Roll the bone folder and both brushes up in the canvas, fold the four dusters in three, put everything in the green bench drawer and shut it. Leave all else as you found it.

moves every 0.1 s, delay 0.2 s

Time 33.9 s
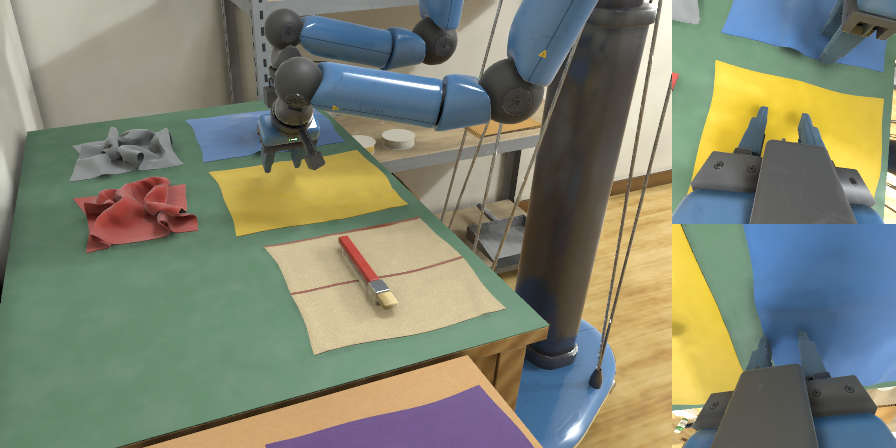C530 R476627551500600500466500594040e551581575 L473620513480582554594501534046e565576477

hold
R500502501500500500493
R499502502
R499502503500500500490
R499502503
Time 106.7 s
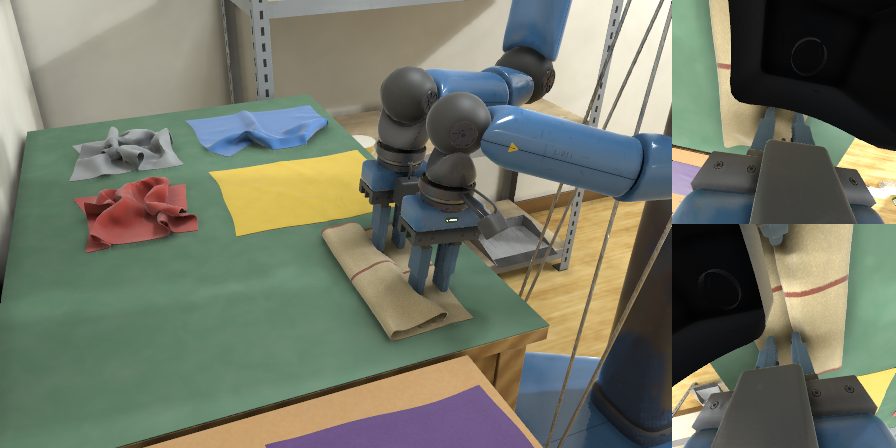C530 R517626450490599497406490468022e579579508 L528626422490599497594511532027e613580420

R500501500500500500496
L500501500
R499500500500500500504 L499500500
R499500499500500500507 L498500499500500500504
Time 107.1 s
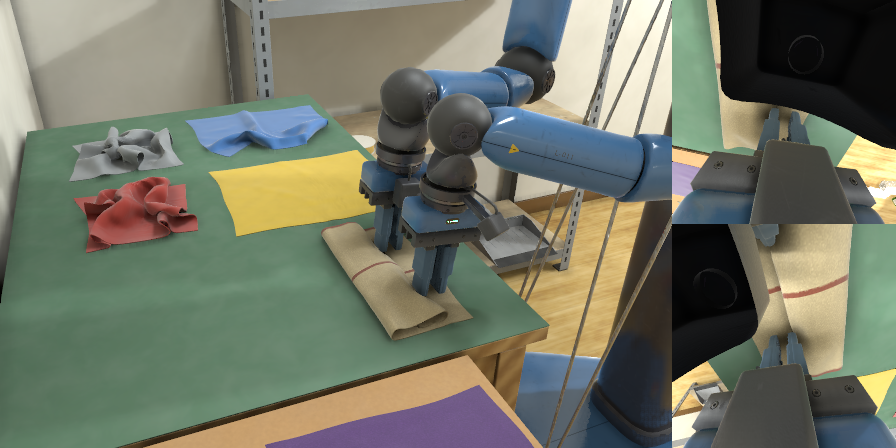C530 R517626450490599497406490468013e579579508 L528626422490599497594511532017e613580420

R498500499 L498500499
R498501499500500500511 L498500499500500500507
R498501500 L498501499
R499501500500500500503 L498501500500500500504
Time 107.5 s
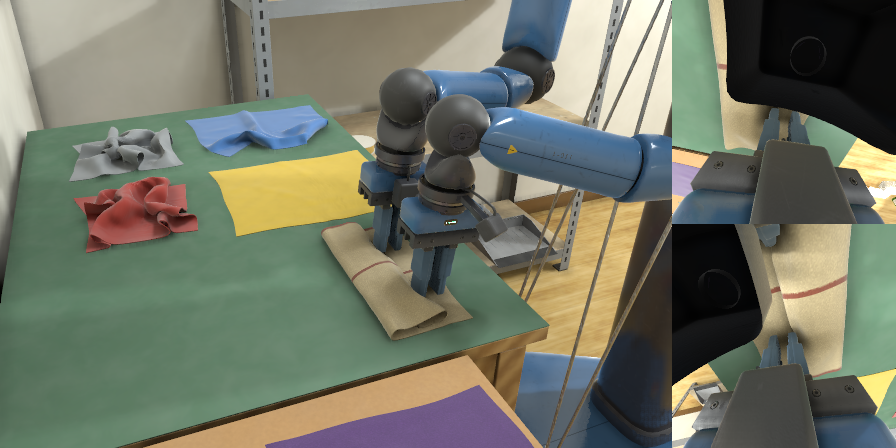C530 R517626450490599497406490468019e578579508 L528626422490599497594510532017e613580420

R498501499 L498501500
R498501499500500500504 L498501499500500500503
R498501499 L498501499
R498502500500500500504 L498501499500500500504
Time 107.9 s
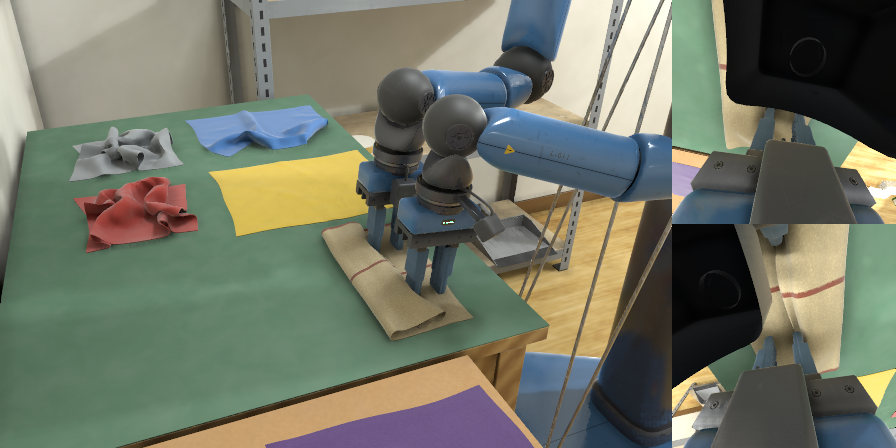C530 R516626450490599497406490468027e578579507 L527626422490599497594510532028e612579420

R497502500 L497501499
R498502500
hold
hold
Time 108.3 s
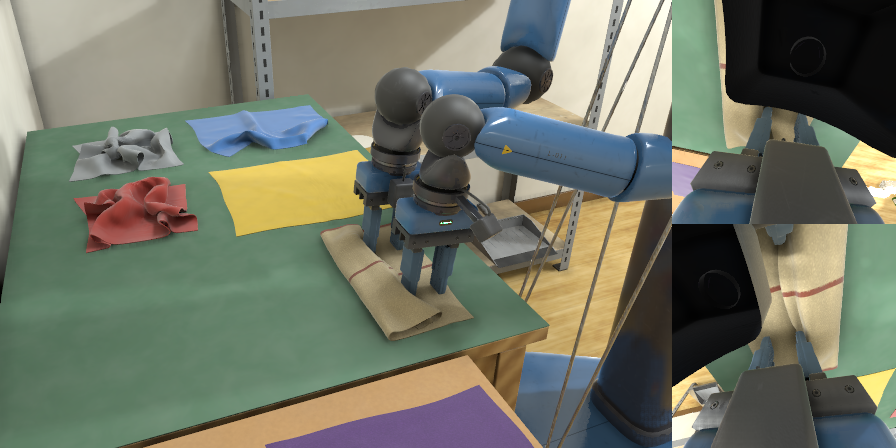C530 R515626450490599497406490468034e577579507 L526626421490599497594510532035e611579420

R499501500
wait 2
R500498500500500500494 L499498499500500500494
R500494500501500500490 L500494499500500500490
R501491500501500499492 L500491500500500499490
R501491500 L501491500500500499492
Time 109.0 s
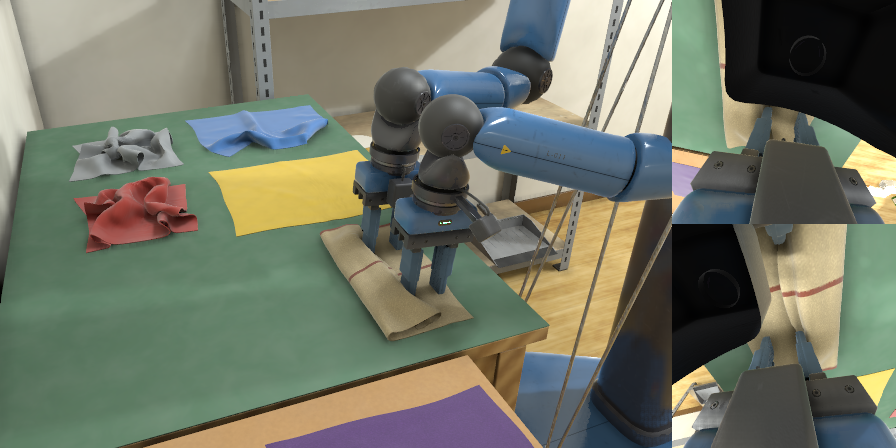C530 R515626450490599497406490468034e577579507 L526626421491600497594510532034e611579420

R501494500 L501494500
L501498500
hold
R500500500500500500487 L500500500500500500487
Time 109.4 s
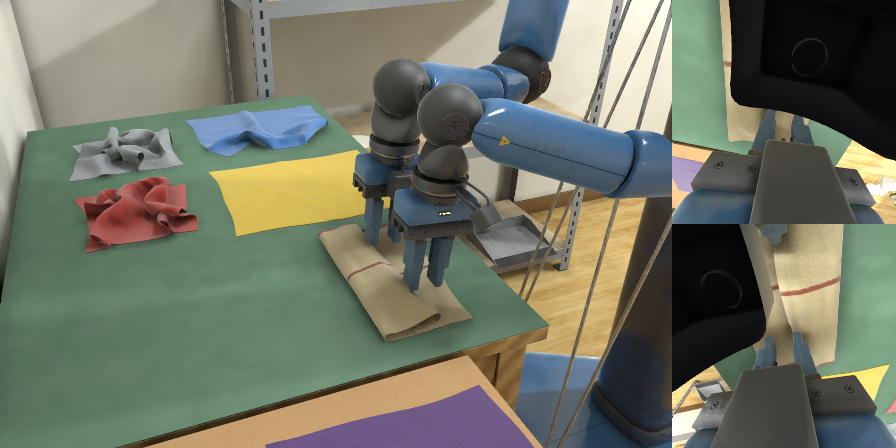C530 R515623449491600497406491468026e576578506 L526623421491600497594509532026e610579420

hold
hold
hold
hold
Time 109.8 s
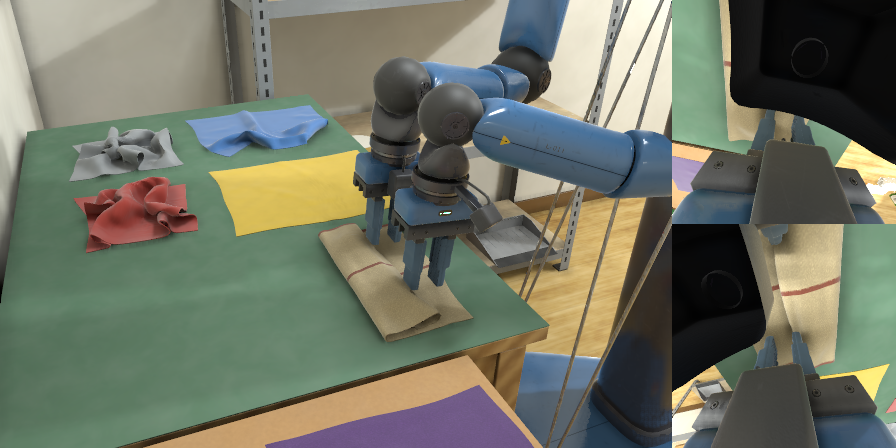C530 R515623449491600497406491468017e576578506 L526623421491600497594509532026e610579420

hold
R501500501
R504501502 L503500501
R507501503 L506501503
R507501503 L507502503
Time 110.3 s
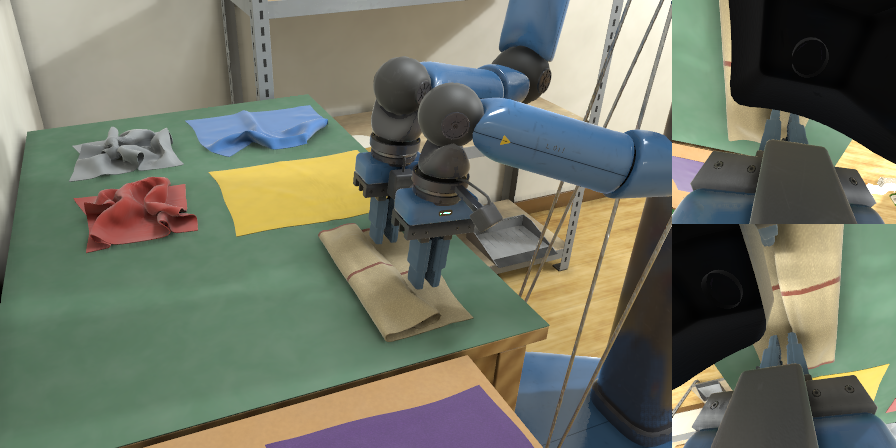C530 R515623450491600497406491468013e576579506 L526623421491600497594509532013e610579420

R506502502 L505502502
R504504501 L503503501
R502505500 L501505501
R500506500 L500507500
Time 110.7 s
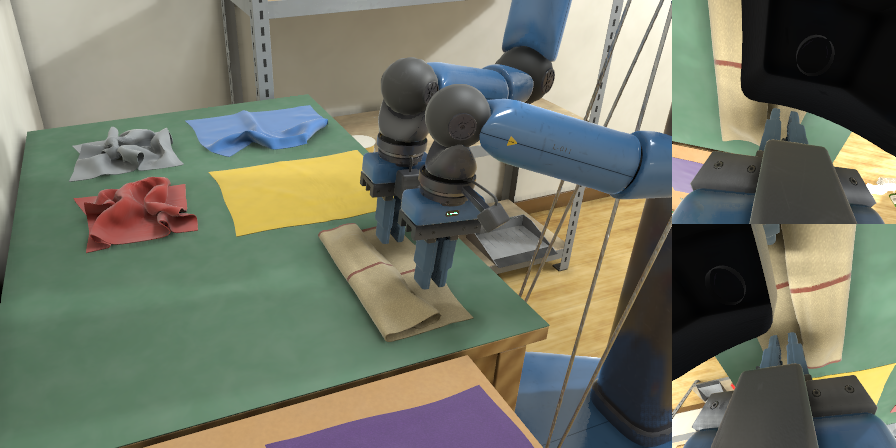C530 R518623451491600497406491468013e579579508 L529623422491600497594509532013e612579420

R500507500 L500507500
hold
R500501500 L501501500
hold
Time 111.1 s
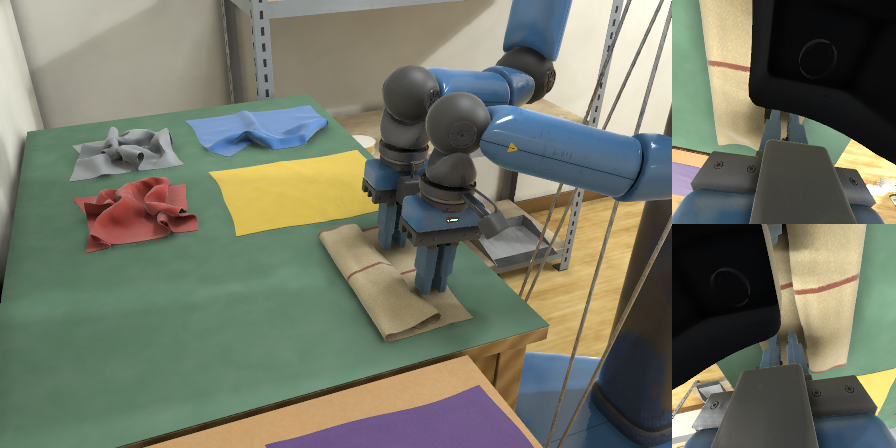C530 R518626451491600498406491468013e579579509 L529626422491600497594509532013e613580420

L500500500
hold
R500500500
L500501500
R500501500
R500501500500500500504 L500501500500500500504
R499501500 L499501500
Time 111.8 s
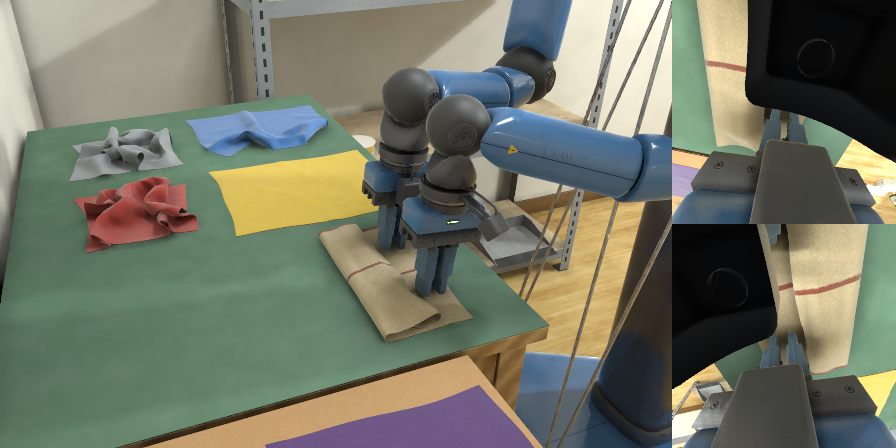C530 R518627451491600497406491468013e579579509 L529627422491600497594509532014e613580420

R498501499500500499509 L498501499500500499509
R497501499 L497501499
R497500499500500499511 L497501499500500499512
R498501500 L498501499
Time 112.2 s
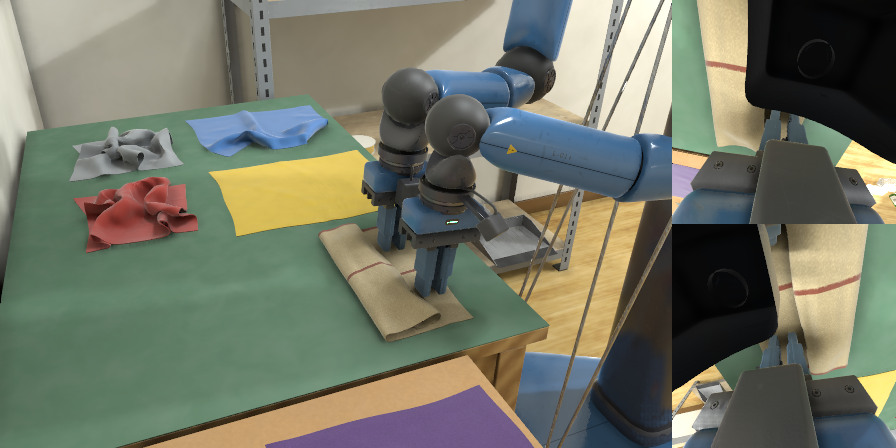C530 R518627451492600497405491468015e579579508 L529627422492600497594509532014e612579420

R498501500501500499504 L498501499501500499505
R498501499 L497501499
R497501499500500499505 L497501499500500500504
R497501499 L497501499500500500500
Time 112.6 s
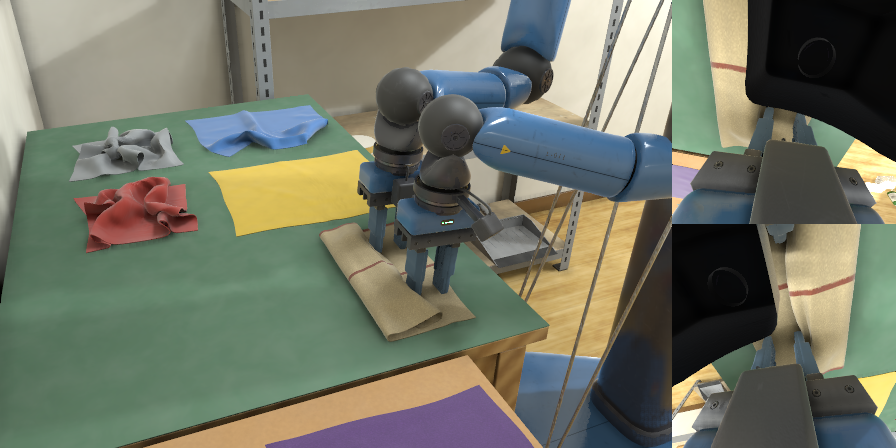C530 R517626450493600498405493468030e577579507 L528626422493600497594507532030e611579420

R497501499500500500504 L497502499500500499505
R497501499 L497501499
R497501499500500499505 L498501499500500499504
R497501499 L497501498
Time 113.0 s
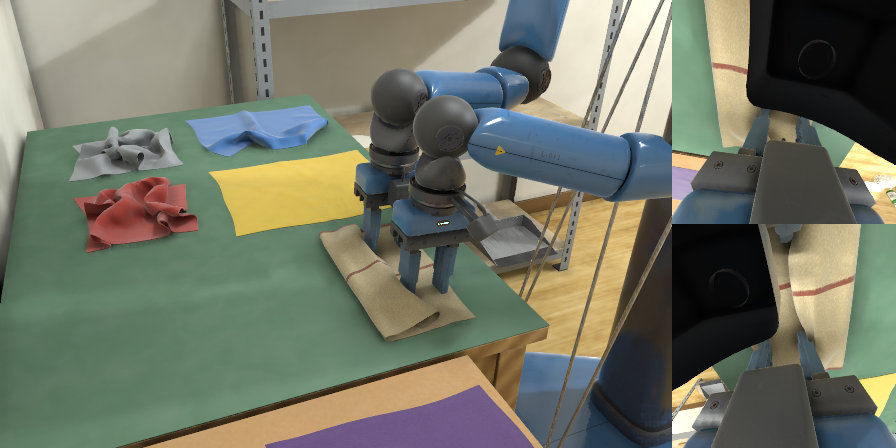C530 R516627450495600498405494468039e576578506 L527627421495600498595506532040e609579420

R497501499500500500504 L497501498500500500504
R497501499500500500500 L497501499500500500500
R497501499 L498501499
R498500499500500500500 L498501499
